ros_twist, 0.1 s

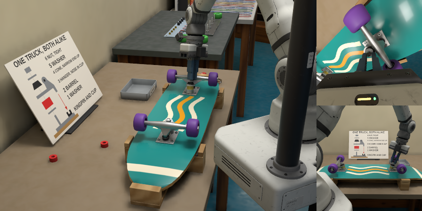R 556 52 959, -19 17 -97, 31 -92 -23, 13. Base. Camera -651 718 1489, 83 -36 -43, -41 -91 -3

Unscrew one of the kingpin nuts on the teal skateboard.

twist: {linear: {x: 0.000, y: 0.000, z: 0.000}, angular: {x: 0.00, y: 0.00, z: 0.00}}
gripper: {position: 0.028}
cmd_vel: {linear: {x: 0.000, y: 0.000}, angular: {z: 0.00}}
